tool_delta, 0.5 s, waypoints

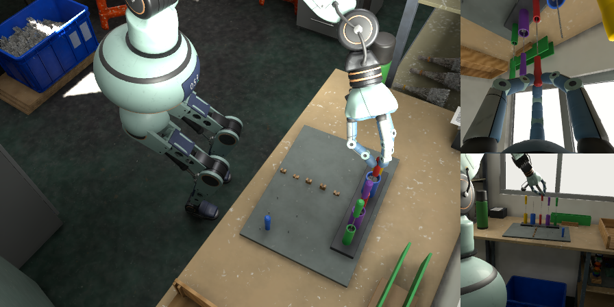R 243 678 470, 18 74 -65, 92 -36 -16, 11, tips 0 -13 147, 14 7 146, -10 6 146. Base. Camera 905, -6 80 59, 100 8 0

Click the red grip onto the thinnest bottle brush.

R509495511500500500489t501511495i487490492m510494494 B500500500
